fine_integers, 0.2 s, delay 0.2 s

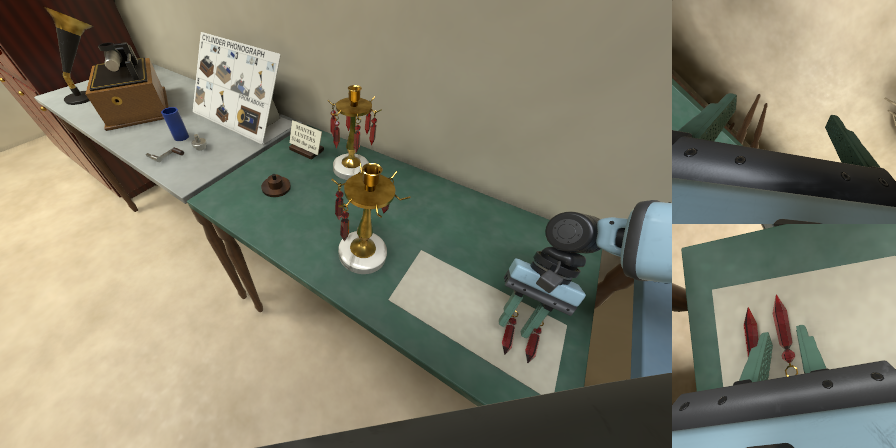R 347 -398 31, -38 35 -86, 66 75 1, 31. L 399 420 328, 0 0 -100, 0 100 0, 110. Base. Camera 176 -12 585, 66 -10 -75, -15 -99 0
34685,-39750,3070,-9189,-24628,-2716,3109,39943,42042,32822,-34,31414,-5,11000,0,0,0

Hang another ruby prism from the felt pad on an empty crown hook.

34747,-39710,2043,-9198,-24643,-2712,3109,39935,42045,32827,-44,31411,-2,11000,-9,5,-2
